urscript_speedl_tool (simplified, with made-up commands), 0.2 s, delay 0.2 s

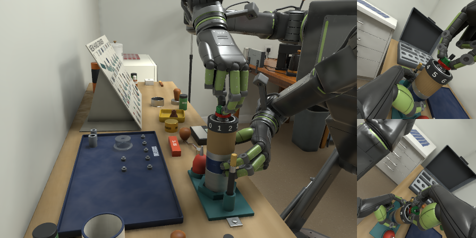R 94 156 503, -1 100 1, 32 1 -95, 16, tips 16 31 124, 24 60 125, 5 65 125, -10 40 59, -21 39 54. L 95 274 501, -89 38 -26, -29 0 96, 47, tips 15 -16 124, 24 -78 125, 6 -78 125, -10 -43 56, -22 -42 50. Base. Camera 350, 1 35 94, 100 -3 0

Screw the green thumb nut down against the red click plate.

right: speedl(in_tool([0.000, 0.000, 0.000, 0.02, 0.00, 1.71]), a=5)
right: rq_move(252)
right: set_thumb([-0.010, -0.046, 0.032])
right: set_index([0.006, 0.026, 0.014])
right: set_middle([0.004, 0.021, 0.018])
right: set_ring([0.000, 0.000, 0.000])
right: set_little([-0.001, 0.004, -0.005])
left: speedl(in_tool([0.000, -0.002, 0.000, 0.00, 0.00, 0.00]), a=5)
left: rq_move(168)
left: set_thumb([0.000, 0.000, 0.000])
left: set_index([0.000, 0.000, 0.000])
left: set_middle([0.000, 0.000, 0.000])
left: set_ring([0.000, 0.000, 0.000])
left: set_little([0.000, 0.000, 0.000])
set_base([0.000, 0.000, 0.00])
